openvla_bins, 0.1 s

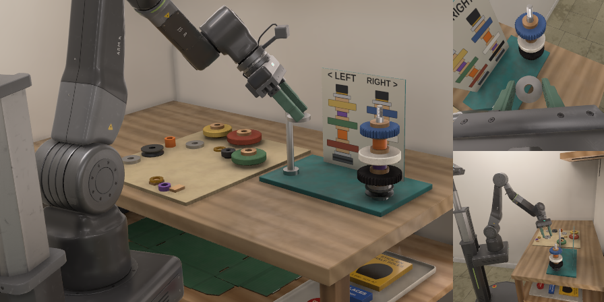R 147 -82 1541, 67 73 11, -21 33 -92, 46. Base. Camera 617, -6 -95 -32

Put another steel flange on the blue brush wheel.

144 123 121 128 131 129 87 128 128 128
